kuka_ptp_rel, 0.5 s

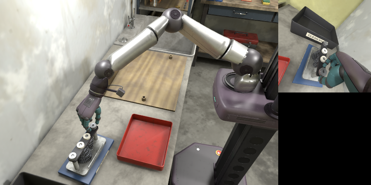R joints 11 70 60 69 -42 37 -28, 642 295 990, 0 0 -100, 42 91 0, 19, tips 14 23 125, 17 69 125, 7 45 70, -10 41 62, -22 41 56. Torso joints 772. Base. Camera 357 810 1697, 13 -72 -68, -98 -20 1

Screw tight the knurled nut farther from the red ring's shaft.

GRIP(0.0)
SET_thumb({thumb_x -7.7, thumb_y 15.0, thumb_z -0.9})
SET_index({index_x 8.8, index_y -14.9, index_z -1.8})
